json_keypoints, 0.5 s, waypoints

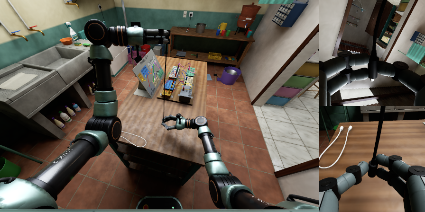R 567 -32 100, 29 88 -37, 95 -30 3, 9, tips 0 -13 146, 12 13 147, -12 13 147. L 597 -36 598, 17 -98 -8, 92 19 -34, 8, tips 0 14 129, 12 -11 130, -12 -11 130. Base. Head 0 48. Camera 134 0 746, 67 0 -74, 0 -100 0
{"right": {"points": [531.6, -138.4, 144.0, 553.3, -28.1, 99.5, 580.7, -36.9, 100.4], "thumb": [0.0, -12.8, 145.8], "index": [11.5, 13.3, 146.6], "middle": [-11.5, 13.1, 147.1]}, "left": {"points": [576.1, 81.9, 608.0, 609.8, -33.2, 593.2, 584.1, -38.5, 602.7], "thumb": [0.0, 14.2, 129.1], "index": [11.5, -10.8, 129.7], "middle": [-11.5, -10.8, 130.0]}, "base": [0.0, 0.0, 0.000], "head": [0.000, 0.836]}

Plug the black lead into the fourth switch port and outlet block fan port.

{"right": {"points": [531.6, -138.4, 143.7, 557.5, -29.4, 99.6, 576.5, -35.5, 100.2], "thumb": [0.0, -5.0, 142.4], "index": [11.5, 8.7, 144.2], "middle": [-11.5, 6.9, 144.5]}, "left": {"points": [575.9, 81.9, 608.1, 606.0, -33.9, 594.7, 587.6, -37.8, 601.6], "thumb": [0.0, 2.2, 122.1], "index": [11.5, -0.8, 124.7], "middle": [-11.5, -1.1, 124.7]}, "base": [0.1, -0.3, 0.000]}
